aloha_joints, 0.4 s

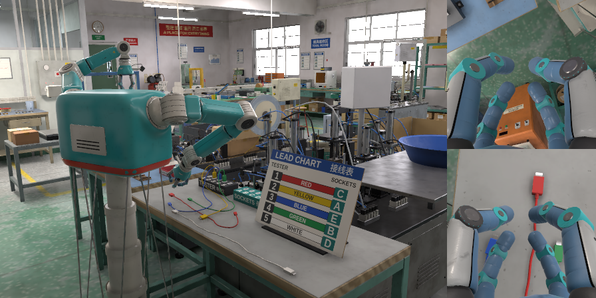R joints 76 41 -117 124 -6 -33 -141, 311 -37 96, 23 67 -71, 52 -70 -49, 25, tips 0 -19 123, 19 0 123, 0 19 123, -19 0 123. L joints 99 77 -63 91 -68 114 -48, 427 356 510, 0 -1 -100, 1 -100 1, 24, tips 0 19 123, 19 0 123, 0 -19 123, -19 0 123. Torso joints 543. Base. Camera -1058 -1192 628, 82 53 -21, 54 -84 -2
[1.728, 1.352, -1.093, 1.594, -1.185, 1.984, -0.833, 0.19, 0.000, 0.019, 0.123, 0.019, 0.000, 0.123, 0.000, -0.019, 0.123, -0.019, 0.000, 0.123, 1.329, 0.715, -2.045, 2.169, -0.102, -0.568, -2.456, 0.20, 0.000, -0.019, 0.123, 0.019, 0.000, 0.123, 0.000, 0.019, 0.123, -0.019, 0.000, 0.123, 0.543, 0.000, 0.000, 0.000]

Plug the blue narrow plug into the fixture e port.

[1.728, 1.353, -1.093, 1.594, -1.184, 1.985, -0.833, 0.19, 0.000, 0.018, 0.123, 0.019, 0.000, 0.123, 0.000, -0.019, 0.123, -0.019, 0.000, 0.123, 1.189, 0.567, -2.049, 2.140, -0.170, -0.729, -2.463, 0.20, 0.000, -0.019, 0.123, 0.019, 0.000, 0.123, 0.000, 0.019, 0.123, -0.019, 0.000, 0.123, 0.543, 0.000, 0.000, 0.000]
